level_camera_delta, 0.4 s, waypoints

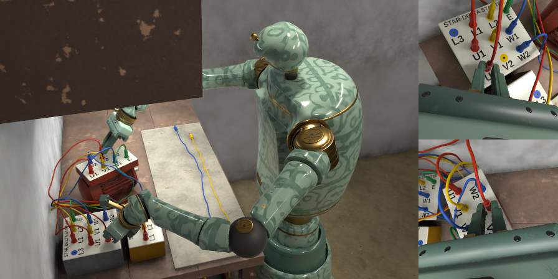R -365 834 1180, -59 76 -29, -42 2 91, 12. L -294 908 859, -58 76 28, 43 -1 90, 12. Base. Camera 1020, 0 56 83, 100 0 0

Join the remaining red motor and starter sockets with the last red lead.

R500508500500500500488 L500507500500500500488 B500500500
